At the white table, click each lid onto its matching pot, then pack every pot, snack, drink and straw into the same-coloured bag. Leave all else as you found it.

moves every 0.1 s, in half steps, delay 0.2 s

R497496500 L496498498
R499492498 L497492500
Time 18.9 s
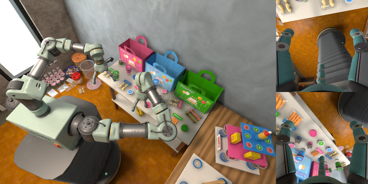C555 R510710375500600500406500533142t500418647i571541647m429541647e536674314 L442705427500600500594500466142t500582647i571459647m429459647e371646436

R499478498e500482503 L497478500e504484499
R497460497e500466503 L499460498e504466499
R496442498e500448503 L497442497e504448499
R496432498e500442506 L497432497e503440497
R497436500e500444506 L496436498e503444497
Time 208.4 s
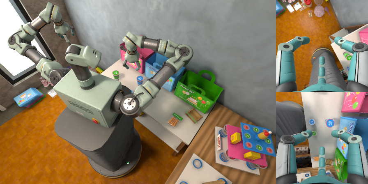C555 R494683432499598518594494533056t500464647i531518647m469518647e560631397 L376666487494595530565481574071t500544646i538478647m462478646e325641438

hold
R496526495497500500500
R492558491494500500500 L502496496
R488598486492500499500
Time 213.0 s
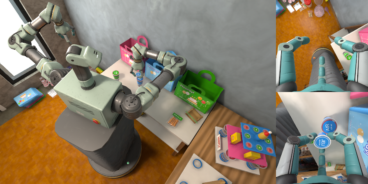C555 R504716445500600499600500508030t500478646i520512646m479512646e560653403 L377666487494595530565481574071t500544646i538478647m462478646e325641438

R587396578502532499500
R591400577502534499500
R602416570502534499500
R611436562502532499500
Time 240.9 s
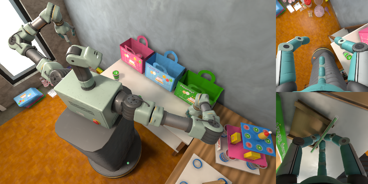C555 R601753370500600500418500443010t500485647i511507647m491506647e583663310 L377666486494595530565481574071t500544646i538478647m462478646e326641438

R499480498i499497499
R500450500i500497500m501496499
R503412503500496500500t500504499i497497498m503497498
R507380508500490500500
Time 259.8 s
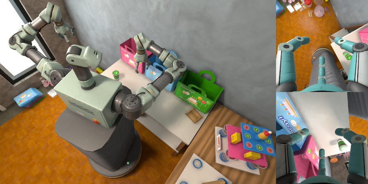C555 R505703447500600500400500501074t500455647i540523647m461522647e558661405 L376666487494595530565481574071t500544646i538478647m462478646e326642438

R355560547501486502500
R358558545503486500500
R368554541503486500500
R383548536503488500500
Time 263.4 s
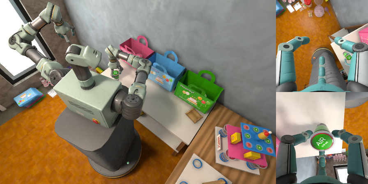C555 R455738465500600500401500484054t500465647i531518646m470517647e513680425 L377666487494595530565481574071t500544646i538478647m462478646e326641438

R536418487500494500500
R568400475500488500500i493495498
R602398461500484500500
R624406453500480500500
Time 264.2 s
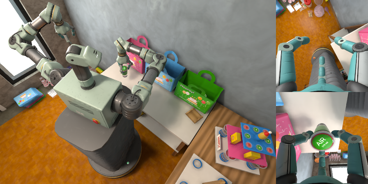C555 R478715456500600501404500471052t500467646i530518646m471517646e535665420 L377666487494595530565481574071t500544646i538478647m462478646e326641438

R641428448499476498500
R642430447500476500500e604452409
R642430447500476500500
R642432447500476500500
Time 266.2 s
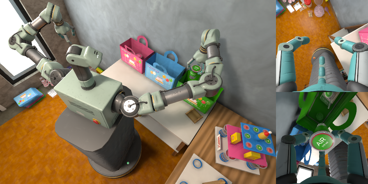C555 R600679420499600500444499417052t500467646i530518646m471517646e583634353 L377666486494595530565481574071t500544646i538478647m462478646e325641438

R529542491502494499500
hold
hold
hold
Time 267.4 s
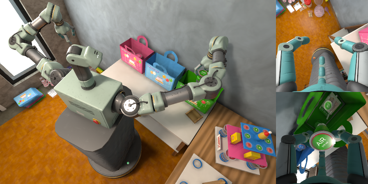C555 R611687417500600500449500414052t500467646i530518646m471517646e584637352 L377666486494595530565481574071t500544646i538478647m462478646e325641438

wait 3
R499524498t500504499i494496498
R499558498m506497498
R500596497
R502620499i493496498
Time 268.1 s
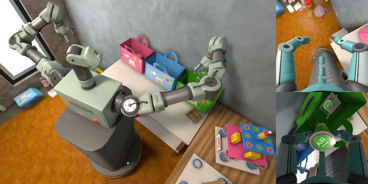C555 R610687417500600500449500414052t500467646i530518646m471517646e584638352 L377666486494595530565481574071t500544646i538478647m462478646e325641438

R500634497
R499638498t500505499m507496498
R497632497
R499624496
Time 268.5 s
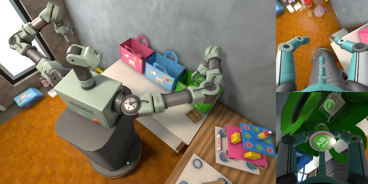C555 R611706417500600500449500414052t500467646i530518646m471517646e586647351 L377666486494595530565481574071t500544646i538478647m462478646e325641438

R499608496
R499590498
R499566498t500504499m506497498
R499546498t500503499i495498499m504498499
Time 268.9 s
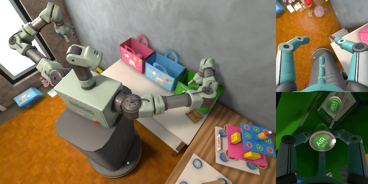C555 R611727417500600500449499414052t500467646i530518646m471517646e586658352 L377666486494595530565481574071t500544646i538478647m462478646e325641438

R499526498t500501500i498499500m502499500
Rt500499500i501500500m499500500
Rt500498500i502501500m498501500
R499498498t500497500i503502500m497502500
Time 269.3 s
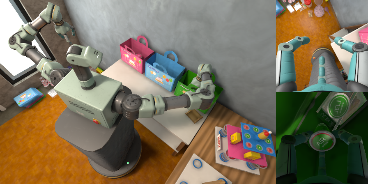C555 R611738417500600500449500414053t500466647i531518647m471518647e586663353 L377666486494595530565481574071t500544646i538478647m462478646e325641438

Rt500496500i504502500m496502500
Rt500492500i506503500m493504500
Rt500493500i504502500
hold
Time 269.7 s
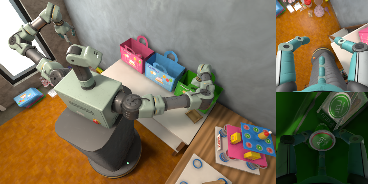C555 R611738417500600500449500414061t500462647i534520647m467519647e586663353 L377666486494595530565481574071t500544646i538478647m462478646e325641438

R497486497i501501500
R497456497
R499418498
R499382498
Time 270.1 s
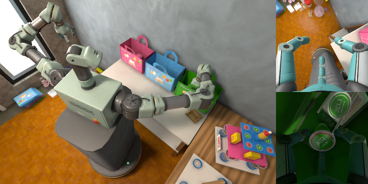C555 R610738417500600500449500414071t500456647i537522647m463522647e586663353 L377666486494595530565481574071t500544646i538478647m462478646e325641438

R499358498
R495346497
R488342495500502497500
R477346489502502493500
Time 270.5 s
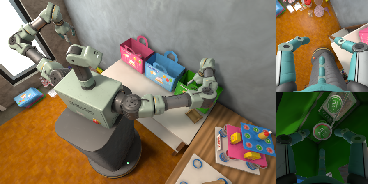C555 R611722417500600500449500414071t500456647i538522647m462522647e586655351 L377666486494595530565481574071t500544646i538478647m462478646e325641438

R461356473505502490500
R445374447505500488500
R433402418507498486500
R425436393508498485500
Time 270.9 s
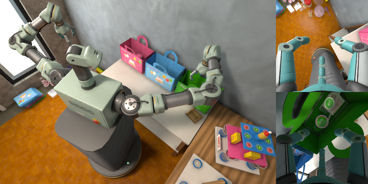C555 R607697416503600502448503414071t500456647i538522647m462522647e586644347 L377666487494595530565481574071t500544646i538478647m462478646e325641438

R424464383508500485500
R429484386508500488500
R438494400505500490500
R451498420505500493500
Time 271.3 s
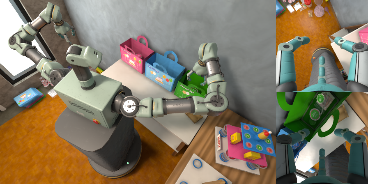C555 R596684401512599506450511414071t500456647i538522647m462522647e586642329 L377666486494595530565481574071t500544646i538478647m462478646e325641438

R464500441502500496500
hold
hold
hold
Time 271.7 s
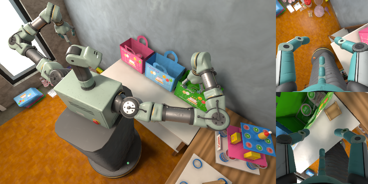C555 R587683387517598509450517415071t500456647i538522647m462522647e584647315 L377666486494595530565481574071t500544646i538478647m462478646e326641438

R497498497
hold
hold
hold
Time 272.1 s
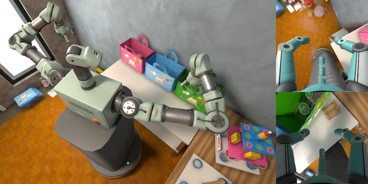C555 R586683386517598509450517415071t500456647i538522647m462522647e584648314 L377666487494595530565481574071t500544646i538478647m462478646e326641438

hold
hold
hold
hold
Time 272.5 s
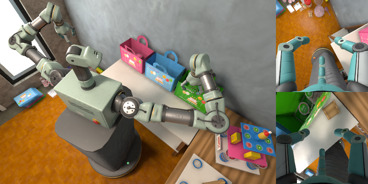C555 R586683386517598509450516415071t500456647i538522647m462522647e584648314 L377666486494595530565481574071t500544646i538478647m462478646e326641438

hold
hold
hold
hold
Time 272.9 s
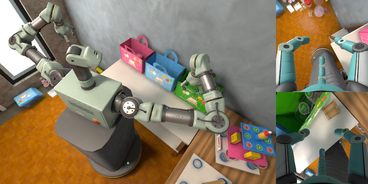C555 R586683386517598509450516415071t500456647i538522647m462522647e584648314 L377666486494595530565481574071t500544646i538478647m462478646e326641438

done
